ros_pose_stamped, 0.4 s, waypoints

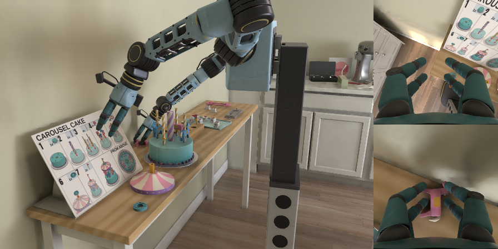R 617 -260 894, 56 16 -81, 27 -96 0, 32, tips 19 -24 131, 19 24 131, -19 24 131, -19 -24 131. L 386 458 1194, 48 13 -87, 26 -97 0, 34, tips 19 25 131, 19 -25 131, -19 -25 131, -19 25 131. Base. Camera -85 1294 1483, 27 -92 -29, -96 -28 0
right_pose: {position: {x: 0.6165, y: -0.2597, z: 0.8941}, orientation: {x: -0.943, y: -0.128, z: -0.305, w: 0.043}}
right_gripper: {position: 0.0319}
right_thumb: {thumb_x: 0.0186, thumb_y: -0.0241, thumb_z: 0.1310}
right_index: {index_x: 0.0186, index_y: 0.0240, index_z: 0.1313}
right_middle: {middle_x: -0.0186, middle_y: 0.0240, middle_z: 0.1312}
right_ring: {ring_x: -0.0186, ring_y: -0.0239, ring_z: 0.1308}
left_pose: {position: {x: 0.3859, y: 0.4579, z: 1.1940}, orientation: {x: -0.958, y: -0.128, z: -0.255, w: 0.032}}
left_gripper: {position: 0.0344}
left_thumb: {thumb_x: 0.0186, thumb_y: 0.0252, thumb_z: 0.1310}
left_index: {index_x: 0.0186, index_y: -0.0253, index_z: 0.1307}
left_middle: {middle_x: -0.0186, middle_y: -0.0251, middle_z: 0.1311}
left_ring: {ring_x: -0.0186, ring_y: 0.0251, ring_z: 0.1310}
base: {forward: 0.0000, left: 0.0000, turn_left: 0.000}

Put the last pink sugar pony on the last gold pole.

right_pose: {position: {x: 0.6165, y: -0.2603, z: 0.8881}, orientation: {x: -0.942, y: -0.128, z: -0.306, w: 0.041}}
right_thumb: {thumb_x: 0.0186, thumb_y: -0.0245, thumb_z: 0.1309}
right_index: {index_x: 0.0186, index_y: 0.0237, index_z: 0.1312}
right_middle: {middle_x: -0.0186, middle_y: 0.0240, middle_z: 0.1311}
left_pose: {position: {x: 0.3853, y: 0.4577, z: 1.1944}, orientation: {x: -0.958, y: -0.128, z: -0.255, w: 0.031}}
left_index: {index_x: 0.0186, index_y: -0.0254, index_z: 0.1306}
left_ring: {ring_x: -0.0186, ring_y: 0.0255, ring_z: 0.1312}
